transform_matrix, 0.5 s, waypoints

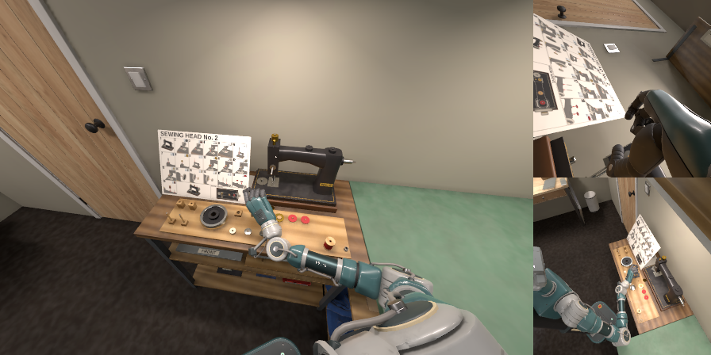R 566 -156 133, 91 -35 -21, 39 55 74, 26, tips 16 19 107, 16 76 107, 6 44 74, -10 40 66, -21 39 59. Base. Head -21 44. Camera 129 -33 654, 68 -25 -69, -35 -94 0
matrix: 0.145 0.386 0.911 0.566 0.759 0.547 -0.353 -0.156 -0.635 0.742 -0.214 0.133; gripper: 0.026; thumb: 0.016 0.019 0.107; index: 0.016 0.076 0.107; middle: 0.006 0.044 0.074; ring: -0.010 0.040 0.066; little: -0.021 0.039 0.059
base: 0.000 0.000 0.000
head: -0.360 0.762

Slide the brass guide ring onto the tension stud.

matrix: 0.414 0.408 0.813 0.557 0.853 0.138 -0.504 -0.135 -0.318 0.902 -0.291 0.104; gripper: 0.027; thumb: 0.016 0.018 0.107; index: 0.016 0.075 0.107; ring: -0.010 0.040 0.065
